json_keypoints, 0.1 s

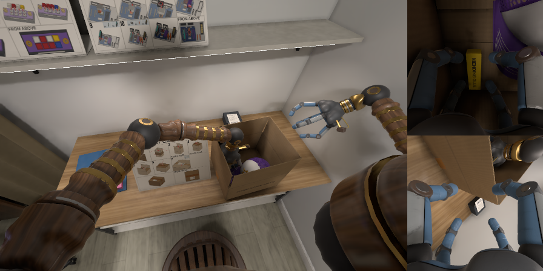R 552 -584 318, 23 67 -71, 83 24 50, 99, tips 0 -60 179, 59 0 179, 0 59 179, -60 0 179. L 560 -239 30, 5 4 -100, -65 -76 -7, 78, tips 0 51 177, 47 1 178, -1 -47 178, -48 0 179. Base. Camera 110 -19 906, 61 -11 -78, -18 -98 0
{"right": {"points": [524.8, -664.0, 402.6, 502.4, -598.0, 288.1, 602.0, -569.5, 347.3], "thumb": [0.0, -59.6, 179.0], "index": [59.2, -0.2, 178.5], "middle": [0.1, 59.4, 178.5], "ring": [-59.9, -0.2, 178.7]}, "left": {"points": [554.0, -244.6, 149.3, 528.7, -276.6, 26.3, 592.1, -202.3, 32.9], "thumb": [0.0, 50.6, 176.6], "index": [47.3, 1.0, 178.5], "middle": [-0.9, -46.8, 178.5], "ring": [-48.1, 0.0, 178.8]}, "base": [0.0, 0.0, 0.000]}

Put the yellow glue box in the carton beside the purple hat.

{"right": {"points": [525.0, -664.1, 402.5, 502.3, -598.1, 287.9, 602.4, -569.5, 347.3], "thumb": [0.0, -59.5, 179.0], "index": [59.6, -0.2, 178.6], "middle": [0.1, 59.7, 178.6], "ring": [-60.0, -0.2, 178.6]}, "left": {"points": [554.1, -244.5, 166.2, 524.5, -280.5, 42.9, 594.9, -198.0, 49.9], "thumb": [0.0, 57.6, 180.6], "index": [50.4, -0.7, 179.4], "middle": [0.0, -50.8, 179.5], "ring": [-48.3, -0.2, 178.7]}, "base": [0.2, 0.0, 0.000]}
